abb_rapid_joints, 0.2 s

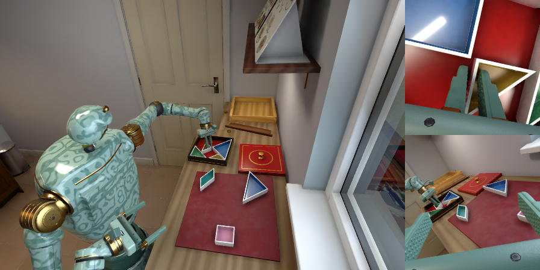R joints 22 31 0 144 -116 71 -23, 398 -102 258, 40 91 -7, 89 -41 -20, 110. L joints 105 105 -108 87 -94 82 -86, 335 609 32, 24 -26 -94, -64 -77 5, 14. Torso joints 287. Base. Camera 778 -472 903, -34 76 -56, 93 36 -7
T_ROB_R: MoveAbsJ [22.1,31.0,0.3,143.7,-116.2,71.3,-23.1], vmax, fine, tool0;
T_ROB_R: g_MoveTo 110.0;
T_ROB_L: MoveAbsJ [104.6,104.9,-107.8,87.1,-94.3,81.9,-86.1], vmax, fine, tool0;
T_ROB_L: g_MoveTo 14.2;
Set_torso [286.6];
Set_base [0.0,0.0,0.0];

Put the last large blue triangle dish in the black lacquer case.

T_ROB_R: MoveAbsJ [22.0,31.0,0.4,143.8,-116.2,71.3,-23.1], vmax, fine, tool0;
T_ROB_L: MoveAbsJ [104.4,105.3,-106.7,87.6,-94.9,82.9,-86.1], vmax, fine, tool0;
Set_base [0.2,0.0,0.0];
